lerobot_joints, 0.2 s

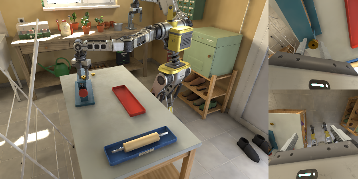R joints 126 3 -100 67 -54 97 -117, 436 31 412, 0 0 -100, 0 -100 0, 110. L joints 95 111 -90 52 86 -93 -116, 91 765 197, 0 0 -100, -84 -55 0, 42. Torso joints 428. Base. Camera -916 1178 720, 66 -55 -51, -64 -77 0
{"right_j1.pos": 126.1, "right_j2.pos": 2.5, "right_j3.pos": -100.4, "right_j4.pos": 66.8, "right_j5.pos": -53.7, "right_j6.pos": 96.9, "right_j7.pos": -116.8, "right_grip.pos": 100, "left_j1.pos": 95.3, "left_j2.pos": 111.1, "left_j3.pos": -89.9, "left_j4.pos": 51.6, "left_j5.pos": 85.5, "left_j6.pos": -92.8, "left_j7.pos": -116.3, "left_grip.pos": 38, "t1.pos": 428.2, "forward.pos": 0.0, "left.pos": 0.0, "turn_left.pos": 0.0}

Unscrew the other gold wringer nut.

{"right_j1.pos": 126.1, "right_j2.pos": 2.5, "right_j3.pos": -100.4, "right_j4.pos": 66.8, "right_j5.pos": -53.7, "right_j6.pos": 96.9, "right_j7.pos": -116.8, "right_grip.pos": 100, "left_j1.pos": 94.2, "left_j2.pos": 111.2, "left_j3.pos": -89.7, "left_j4.pos": 51.8, "left_j5.pos": 86.3, "left_j6.pos": -92.3, "left_j7.pos": -143.7, "left_grip.pos": 38, "t1.pos": 428.2, "forward.pos": 0.0, "left.pos": 0.0, "turn_left.pos": 0.0}
